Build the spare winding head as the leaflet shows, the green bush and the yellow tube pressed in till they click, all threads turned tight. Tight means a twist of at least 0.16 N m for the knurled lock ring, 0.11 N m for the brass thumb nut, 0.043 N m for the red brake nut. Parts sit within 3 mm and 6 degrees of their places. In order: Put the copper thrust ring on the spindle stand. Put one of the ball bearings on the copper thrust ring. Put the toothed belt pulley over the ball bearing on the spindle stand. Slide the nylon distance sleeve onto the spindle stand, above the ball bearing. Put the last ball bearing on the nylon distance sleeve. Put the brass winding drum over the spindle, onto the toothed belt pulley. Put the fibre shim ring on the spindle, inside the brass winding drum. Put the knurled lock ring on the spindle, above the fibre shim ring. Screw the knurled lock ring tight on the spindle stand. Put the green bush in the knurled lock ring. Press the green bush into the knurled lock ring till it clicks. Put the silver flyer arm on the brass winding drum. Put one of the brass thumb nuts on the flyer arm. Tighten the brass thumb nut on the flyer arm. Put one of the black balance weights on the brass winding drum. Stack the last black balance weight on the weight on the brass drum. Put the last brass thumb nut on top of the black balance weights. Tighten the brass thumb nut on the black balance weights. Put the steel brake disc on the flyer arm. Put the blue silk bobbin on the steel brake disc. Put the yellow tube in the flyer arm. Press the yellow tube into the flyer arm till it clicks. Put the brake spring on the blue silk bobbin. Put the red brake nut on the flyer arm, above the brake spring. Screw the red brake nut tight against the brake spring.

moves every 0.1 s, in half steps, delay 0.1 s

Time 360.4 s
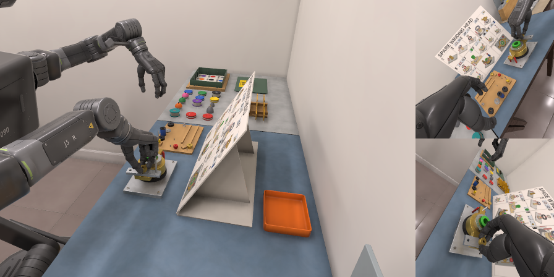C530 R458614408513599496545498589010t512535624i524558625m505560625r490543556l478542551e415566315 L451594496500600500419500558061t515491624i524415626m506415625r490460566l479460559e380573561

R500494498
Rt512526489i497488495
hold
hold
Rt508518494i497491497m500491496
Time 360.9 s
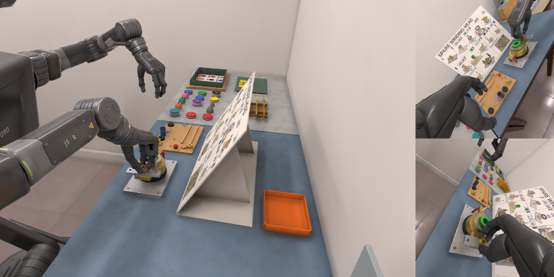C530 R458614408513599496545498589010t513534624i524558625m505560625r490543556l478542551e415566315 L451594496500600500419500558061t515491624i524415626m506415625r490460566l479460559e380573561

Rt502505499i499497499m500497499
Rt500499500i500501500m500501500
Rt500499500
Rt501499500i500501500m500502500
Rt501499500i500502500m500503500
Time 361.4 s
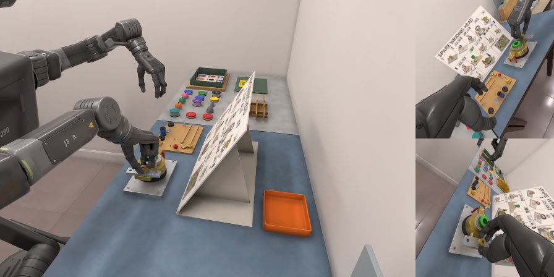C530 R458613408513599496545498589014t512532624i524561625m505561625r490543556l478542551e415566315 L451594496500600500419500558061t515491624i524415626m506415625r490460566l479460559e380573561

Rt501496500i500504500m500504500r500499502l500499501
Rt501496500i500505500m501503500r500498504l500498504
Rt501497500i499503500r500497505l501498506
Rt501499500m501501500r500499506
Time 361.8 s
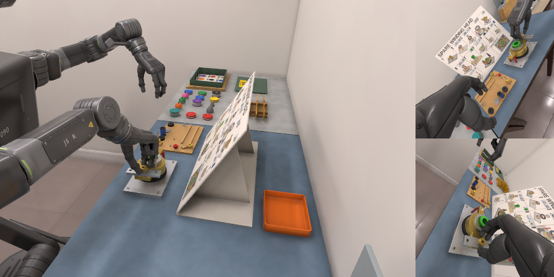C530 R458613408513599496546498589021t513529624i524565625m505565625r490542558l478541552e415566315 L451594496500600500418500558061t515491624i524415626m506415625r490460566l479460559e380573561

Rt501500500
Rr500501503l500500502
Rr500500502
Rr500500502l500500502
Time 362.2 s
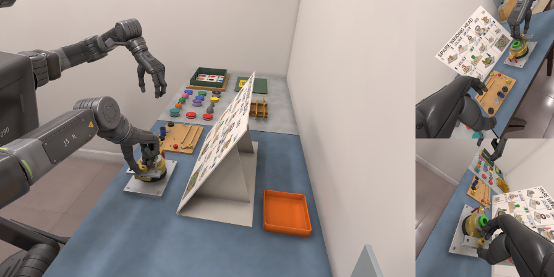C530 R458613408513599495546498589023t514528624i523566625m506566625r490541564l478539558e415566315 L451594496500600500418500558061t515491624i524415626m506415625r490460566l479460559e380573561

hold
R498498498
hold
hold
R498500498
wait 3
Rt500502500i500498500m500498500
Rt501505499i500499500
Rt502513497i499495499m500494498r500500498l501500498
